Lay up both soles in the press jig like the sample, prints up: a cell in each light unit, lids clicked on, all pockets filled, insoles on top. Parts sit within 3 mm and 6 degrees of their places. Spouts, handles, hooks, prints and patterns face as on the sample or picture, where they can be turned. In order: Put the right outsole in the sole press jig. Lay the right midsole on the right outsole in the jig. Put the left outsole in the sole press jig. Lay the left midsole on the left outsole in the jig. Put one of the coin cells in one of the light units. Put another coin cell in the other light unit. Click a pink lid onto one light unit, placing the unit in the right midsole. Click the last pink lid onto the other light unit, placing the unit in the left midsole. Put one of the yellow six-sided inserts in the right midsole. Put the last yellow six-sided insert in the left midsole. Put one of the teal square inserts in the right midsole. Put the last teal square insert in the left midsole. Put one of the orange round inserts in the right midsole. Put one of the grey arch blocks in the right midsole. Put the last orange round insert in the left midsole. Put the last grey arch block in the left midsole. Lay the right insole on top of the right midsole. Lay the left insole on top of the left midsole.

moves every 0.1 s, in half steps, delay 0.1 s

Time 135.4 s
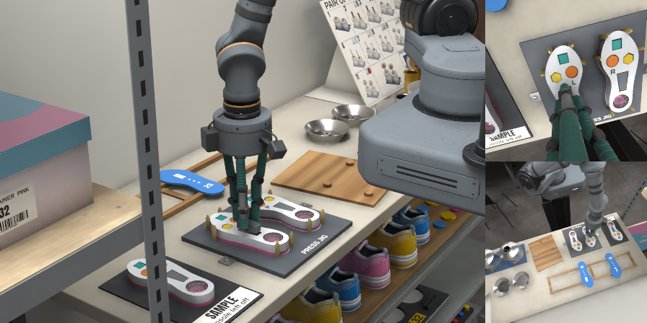C524 R497672569500600500514500599022e523544574

hold
hold
R502500501500498500500
R502502499500496500500
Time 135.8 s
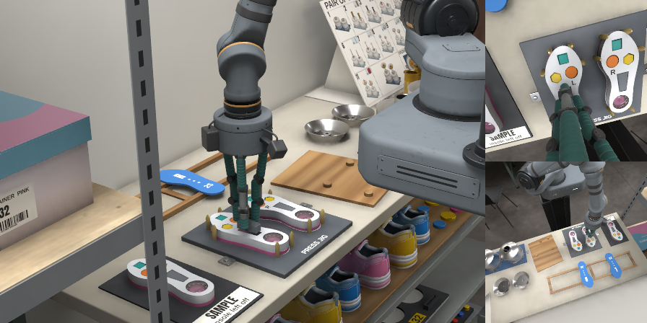C524 R497672569500600499514501599022e523544575

R501504498
R500508500
R500508500
R500508500
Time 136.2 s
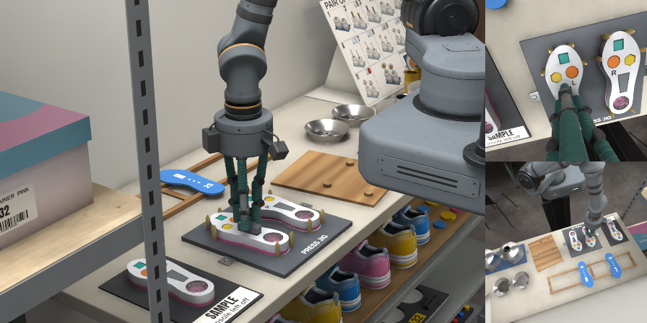C524 R497672569500600500512500599022e522545575

R500508500
R500508500
R500506500
R500502500500500500510
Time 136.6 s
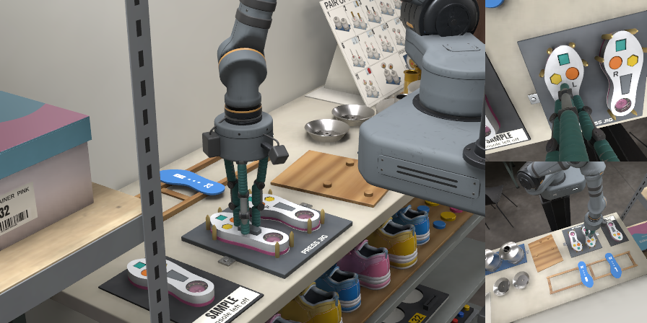C524 R497674569500600499513501599022e521546574

R502500501500500500509
hold
hold
hold
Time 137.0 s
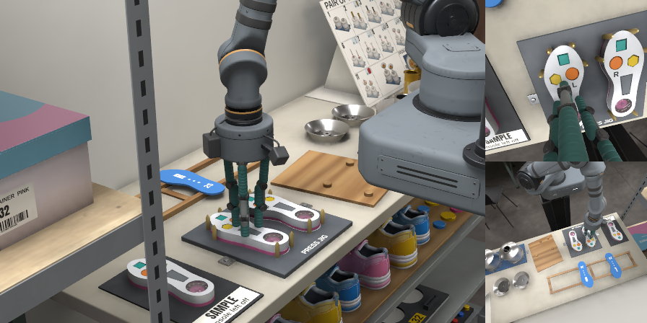C524 R497675569500600499513501599031e521546574

hold
R499486502
R495472511500500500540
R484472543500506500540
R472482577501516498540
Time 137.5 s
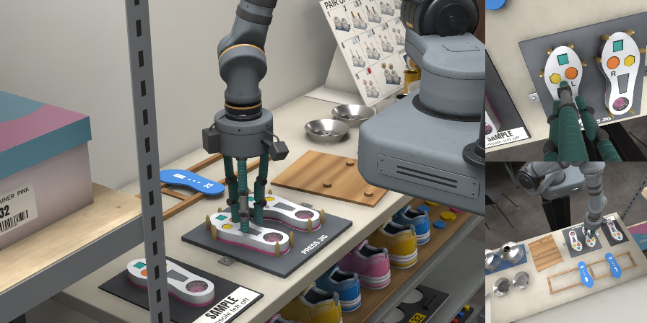C524 R497672570500600499513501599033e523544575

R462492597501526498540
R459498601500532500539
R461500601502536501500
R461500601502536501500
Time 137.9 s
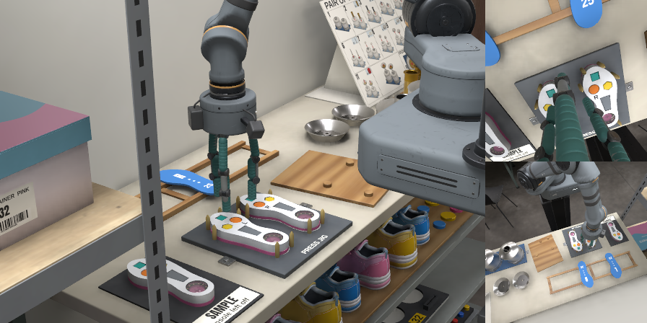C524 R490669589501600499529501596065e521545588

R460500603502536501500e495528561
R460500603502536501500e494530559
R462500604501536502500
R461502599501534502500
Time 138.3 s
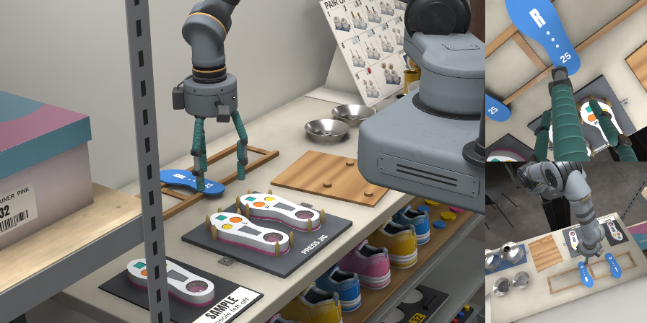C524 R481669611501600499554500584086e519550602

R465510588502524501500
R470518568502514501500
R483522539
R494522515
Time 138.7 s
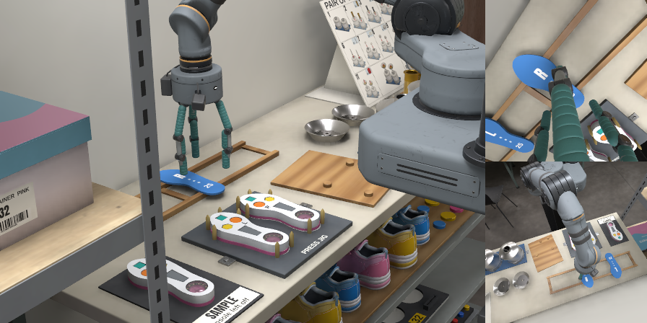C524 R474671630501600498569501572086e515558613

R499514502
hold
R500500500502500501500
hold
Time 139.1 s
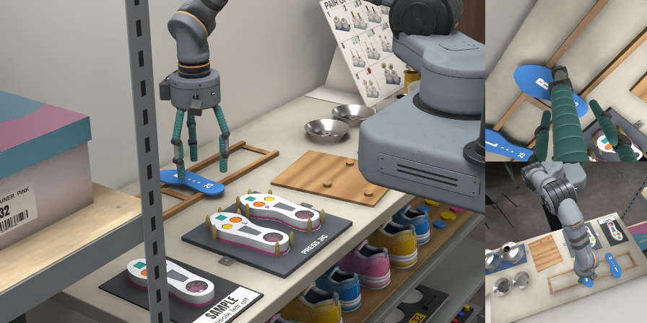C524 R473674632500600499569501572086e514561614

hold
R499514498500502500500
R497526495
R499526498500502500500
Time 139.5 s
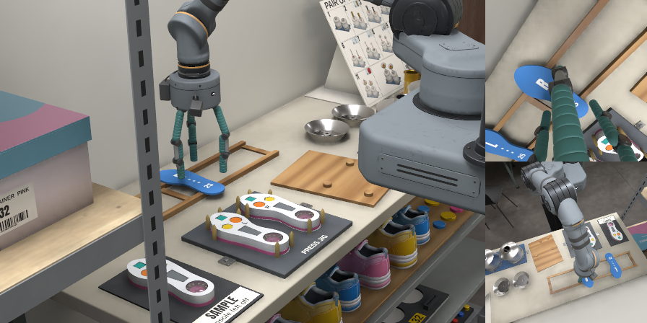C524 R473675632500600500570500572086e513561614

R500518500500502500478
R500510500
hold
hold
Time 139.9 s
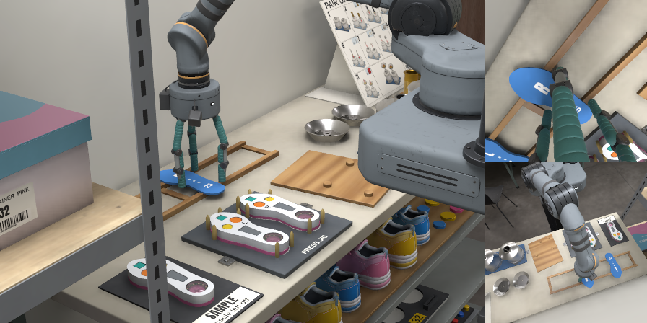C524 R473679631500600500571500571078e512564614

hold
R500486500
R505468497500500500494
R519448485
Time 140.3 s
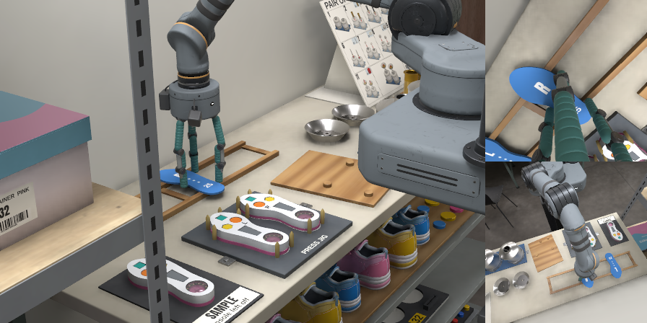C524 R473678631500600500571500571069e512564614

R536440469
R556454449500498500500
R572478437
R580494431
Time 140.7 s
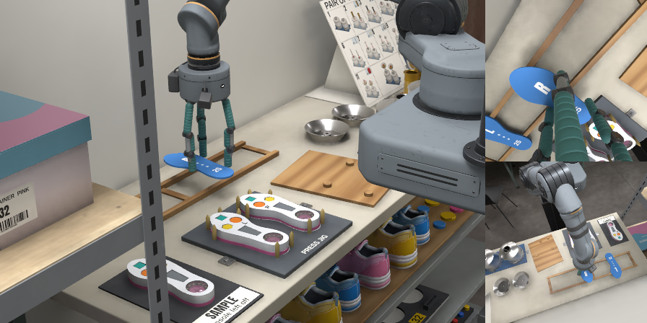C524 R480668625499600500570500571069e519551610

R582498430e545470465
R583500428e544474463
R582500430498498499500e540476463
R581500429e538476461
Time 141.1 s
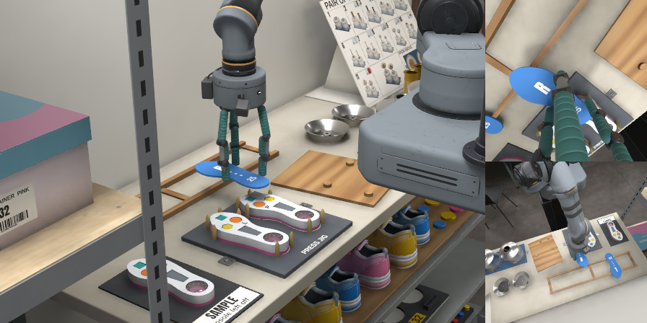C524 R497667610499600501570500571069e530543601

R578502431
R571508441
R557512452
R533518472
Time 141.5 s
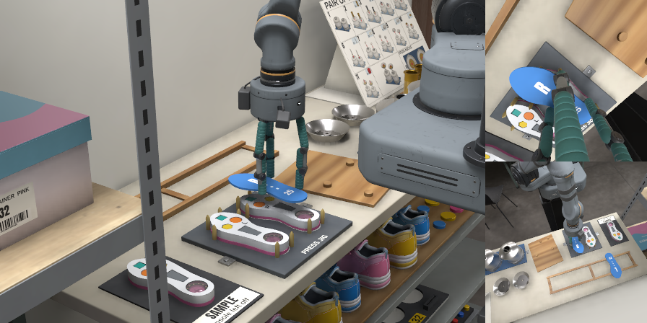C524 R514667596499600501569500572069e537539593

R511522491
R500516500499500498500
hold
hold
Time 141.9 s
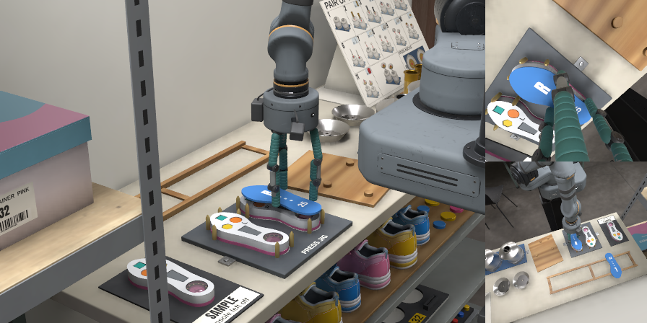C524 R518671592500600500569500572069e536541591

hold
R499508502500498500500
R499518502
R498518501500498500500
